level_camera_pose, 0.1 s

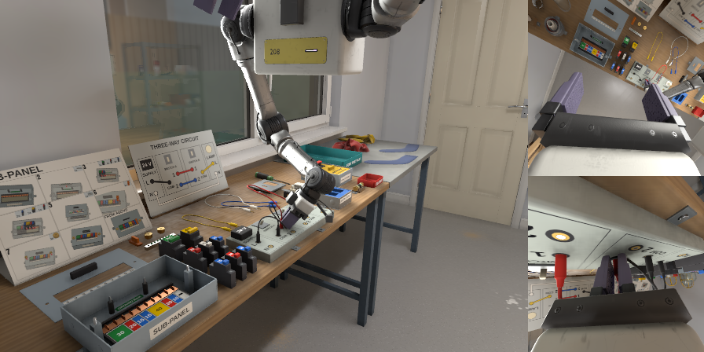R 72 485 1070, -60 80 -2, 4 1 -100, 10. L -92 -110 776, -42 89 15, 32 0 95, 94. Base. Camera 1336, 0 29 96, 100 0 0
R518621518440580498504501400010 L477473444458589515532500595094 B500500500

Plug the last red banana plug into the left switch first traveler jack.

R518621518441580498505501400025 L477472444
